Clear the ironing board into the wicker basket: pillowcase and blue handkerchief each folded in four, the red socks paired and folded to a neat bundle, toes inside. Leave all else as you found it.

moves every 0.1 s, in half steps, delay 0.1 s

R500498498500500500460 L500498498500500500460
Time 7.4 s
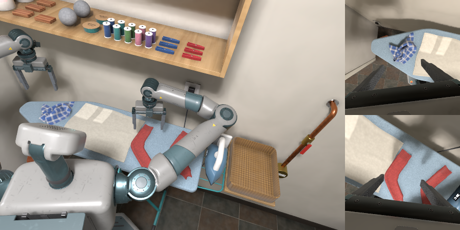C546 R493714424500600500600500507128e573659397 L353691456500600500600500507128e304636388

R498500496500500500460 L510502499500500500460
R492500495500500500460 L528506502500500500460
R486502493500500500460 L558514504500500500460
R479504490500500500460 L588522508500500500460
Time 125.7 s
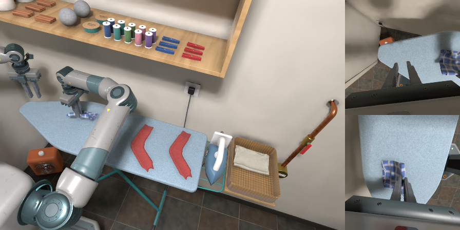C546 R396723445500600501468501405008e468644399 L334714465500600500600500508030e261648421

R561410408498494500500 L518498495
R571420407498494500500 L534498494500502500500
R583432408 L553500494500504500500
R595444410 L577500491e560486528
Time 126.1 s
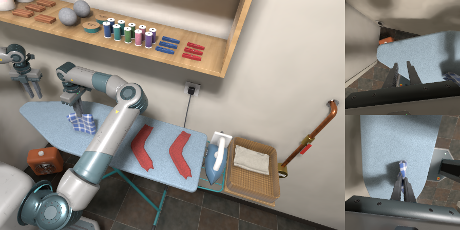C546 R404710433500600501471501404008e480634389 L335714465500600500600500508030e262648422

R604456413498498500500 L595502489500506500500e574484533
R612466416 L611502488500506500500e592482539
R616474420 L619502486500508500500
R618478422e595510402 L625502487
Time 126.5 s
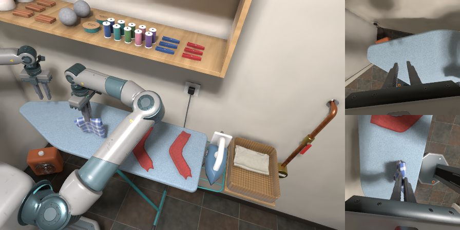C546 R422700417499600501473501404008e497631375 L350715464500600500600500504030e273645427

R618480422e591516398 L627502485502506500500
R620480422e588522392 L627502485502508500500
R618480422e582528391 L627502485500508500500
R618480422e576534389 L627502487500508498500
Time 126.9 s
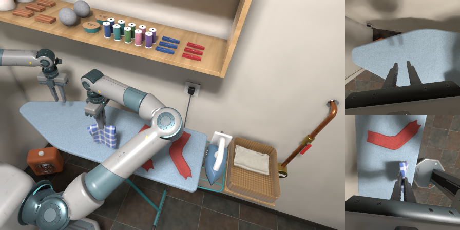C546 R442697405499600501473501404008e513633357 L371716462499600500600501501030e291643433

R616480424e570538387 L627504487500508498500
R615480426e564544386 L627502487
R615480426e556546388 L625502485502506498500
R614482426e548550391 L623502487502506498500
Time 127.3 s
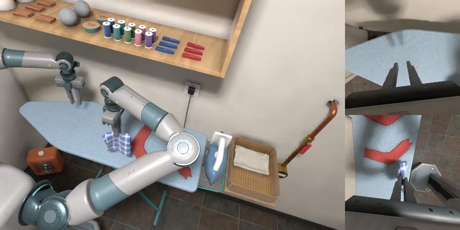C546 R462693393499600501473500404008e526639337 L393716460499600500600501496030e311643436

R605482429e539548399 L615502488500508498500
R586484442 L595502491
R563486456 L571500493500504498500
R536490474 L538500495
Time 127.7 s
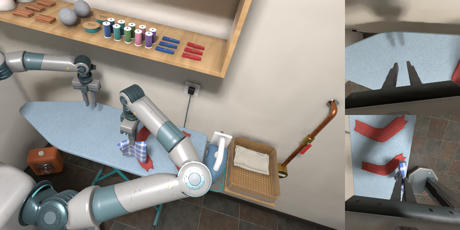C546 R479691382499600501473500404008e534648319 L411717459499600500600501493030e331645436

hold
hold
hold
hold
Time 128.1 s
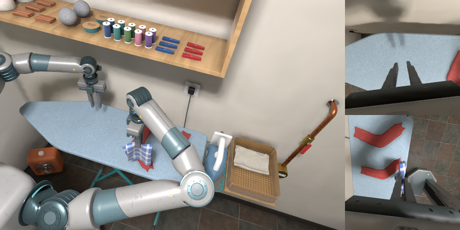C546 R486690378499600500473500404008e535650315 L418717458500600500600500492030e335645435

hold
L498498498
hold
R494498500 L496498500
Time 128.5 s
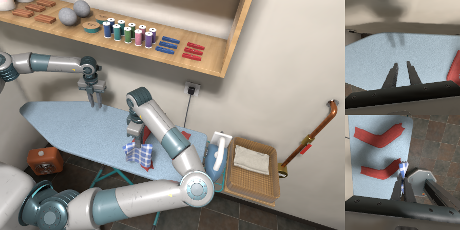C546 R486690378499600500473500404008e535650315 L418717458500600500600500492030e335645435

R492498499 L494498500
hold
hold
hold
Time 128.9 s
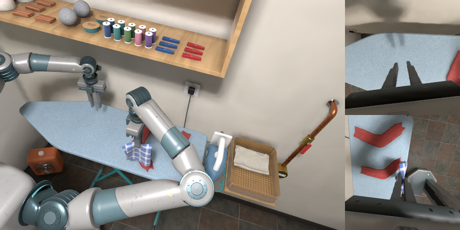C546 R485690378500600500473500404008e535650315 L418717458500600500600500492030e335645435

hold
hold
hold
hold
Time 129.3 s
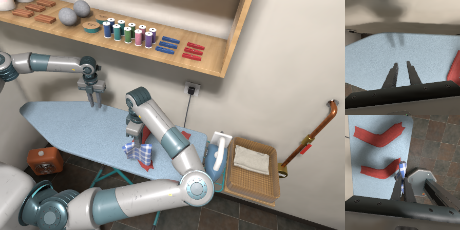C546 R485690378499600500473500404008e535650315 L418717458500600500600500492030e335645435

hold
hold
hold
hold
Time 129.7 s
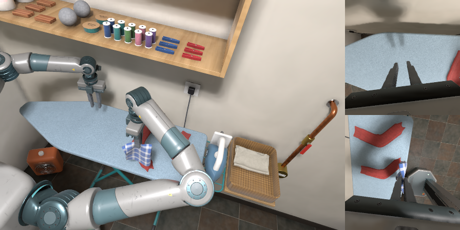C546 R485690378499600500473500404008e535650315 L418717458500600500600500492030e335645435

hold
hold
hold
hold
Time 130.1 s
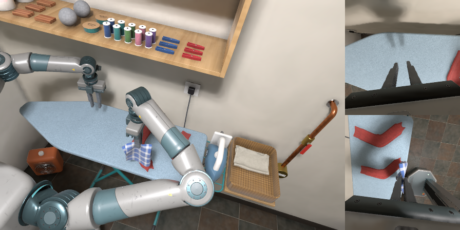C546 R485690378499600500473500404008e535650315 L418717458500600500600500492030e335645435

hold
hold
hold
hold
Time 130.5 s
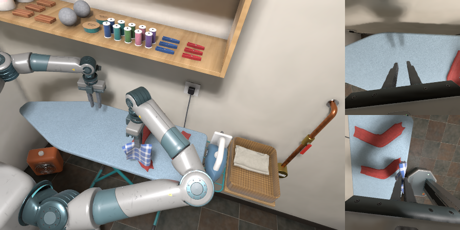C546 R485690378499600500473500404008e535650315 L418717458500600500600500492030e335645435

hold
hold
hold
hold
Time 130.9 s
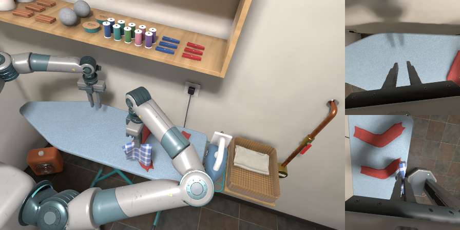C546 R485690378499600500473500404008e535650315 L418717458500600500600500492030e335645435

hold
hold
hold
hold
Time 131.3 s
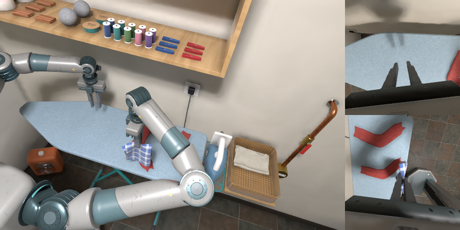C546 R485690378499600500473500404008e535650315 L418717458500600500600500492030e335645435

hold
hold
B500499500
B500495500
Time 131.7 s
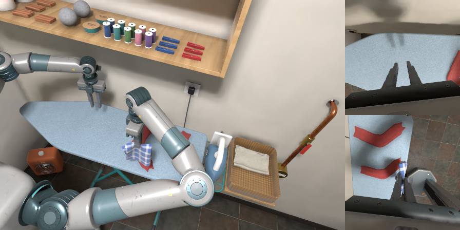C546 R485690378499600500473500404008e535650315 L418717458500600500600500492030e335645435

B500487500
B500479500
B500471500
B500463499
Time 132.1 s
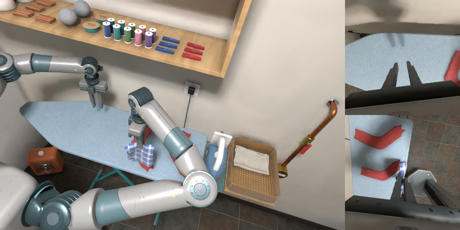C546 R489690377500600500473500404008e540650314 L421717457500600500600499492030e340645434

B500456499
B500450500
B500445500
B500440499
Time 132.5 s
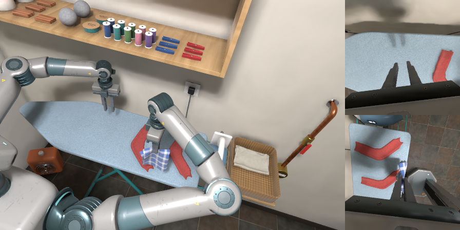C546 R507690372500600500473500404008e557650309 L440717452500600500600500491030e357645429

B501436499
B501433499
B500431499
R498498500 B500430499
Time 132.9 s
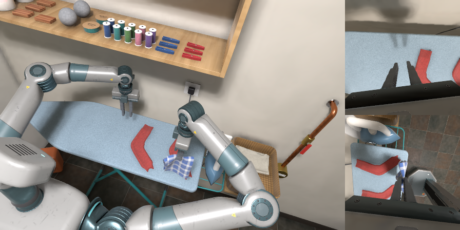C546 R533690365500600500473500404008e583650302 L466717445500600500600500491030e384645423

L496498498 B500430499
B500431499
B500433499
B500436500
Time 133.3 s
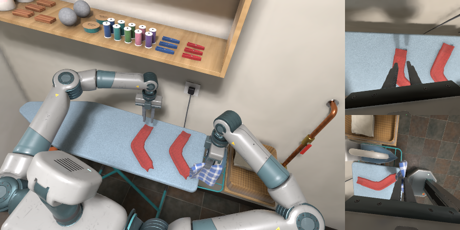C546 R562690357499600500472500404008e612650294 L495717437500600500600500491030e413645415

B500439500
B500444499
B500449499
L496498498500502500500 B500455499
